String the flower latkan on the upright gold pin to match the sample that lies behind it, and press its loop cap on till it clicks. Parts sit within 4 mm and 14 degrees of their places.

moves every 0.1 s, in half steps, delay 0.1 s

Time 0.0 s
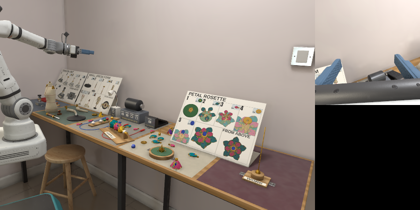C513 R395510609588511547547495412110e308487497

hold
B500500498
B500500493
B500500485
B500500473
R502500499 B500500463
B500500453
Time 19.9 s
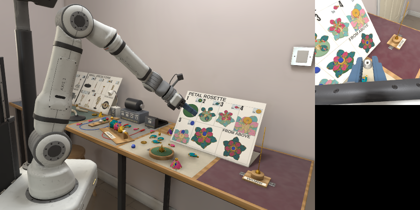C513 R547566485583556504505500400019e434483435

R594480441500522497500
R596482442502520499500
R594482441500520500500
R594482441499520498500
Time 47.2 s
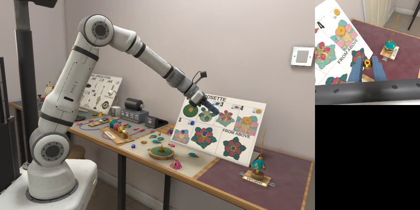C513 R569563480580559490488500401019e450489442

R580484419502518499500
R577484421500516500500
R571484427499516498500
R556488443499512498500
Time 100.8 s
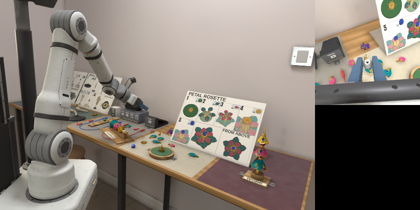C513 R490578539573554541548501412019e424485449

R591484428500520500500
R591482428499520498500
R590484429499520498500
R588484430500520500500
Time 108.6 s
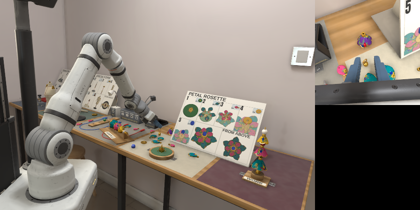C513 R506607555562569537552499415027e442501475

hold
hold
hold
R506512500
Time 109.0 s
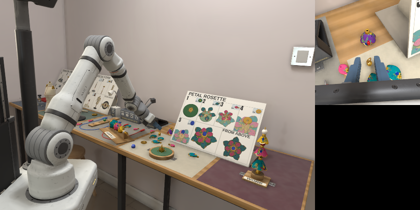C513 R506610557561569538553500415027e442502477

R510522502
R512534505
R512534505
R510530502
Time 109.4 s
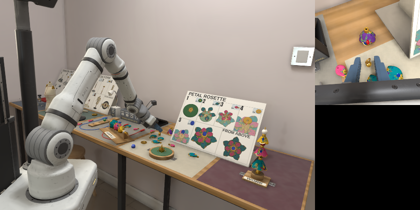C513 R507614558561569538553500415027e444505479

R506520500
hold
R500502500
hold
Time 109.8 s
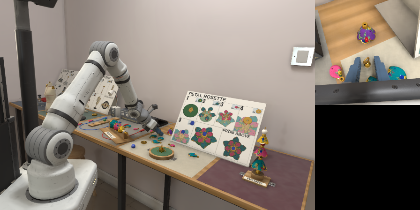C513 R509619558561569538553500415027e446508482

R500500500500500500473
hold
hold
hold
hold
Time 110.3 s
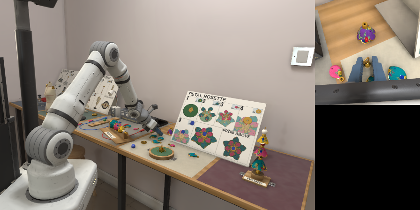C513 R509619558561569538553500415014e446508482

hold
hold
hold
R500480500
R503458497
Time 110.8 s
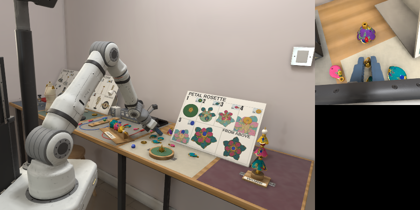C513 R509619558561569538553500415013e446508482

R515436481500504500500
R532430464500508500500
R550436442500514500500
R564450425500518500500
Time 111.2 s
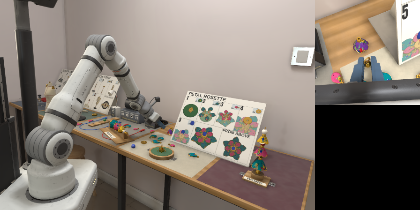C513 R513606553563569536550500413013e445502475

R570460417500520500500
R572462415500522500500
R572460415499522498500
R572460415499520498500
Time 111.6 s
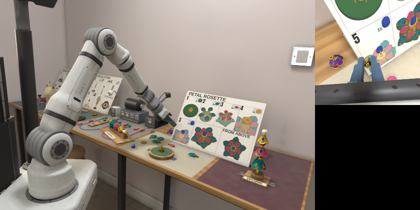C513 R528597536567569526536500407013e447496465

R572460415500520500500
R572460415500522500500
R572460415500522500500
R570460417499520498500
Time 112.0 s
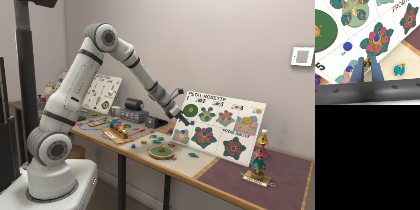C513 R543589518570569516522500403013e449493456

R569460415499520498500
R570460417499520498500
R572460415500522500500
R572460415500522500500
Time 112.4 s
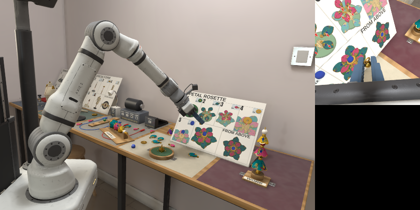C513 R558581500572569506508500400013e452492450

R569460415500520500500
R569460415499520498500
R571460414499520498500
R571460414499520498500
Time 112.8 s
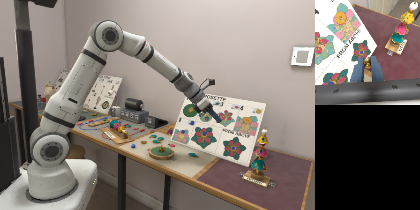C513 R574572480572569494491500400013e458493444

R569460415502520499500
R568460416502522499500
R566462418499520498500
R563462423499518498500
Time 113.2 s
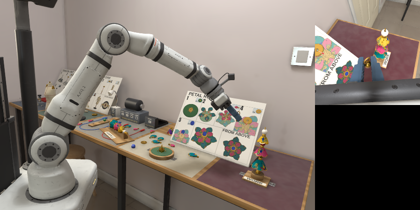C513 R587565465570569485478501402013e463495441

R549470438500516500500
R534478457500512500500
R517490480
R505496493
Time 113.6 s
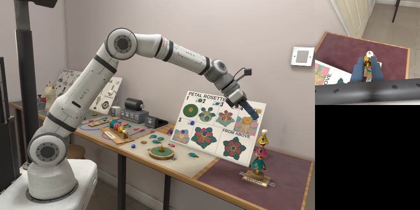C513 R596559454568570478469500405013e470498439

hold
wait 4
R498500501
hold
hold
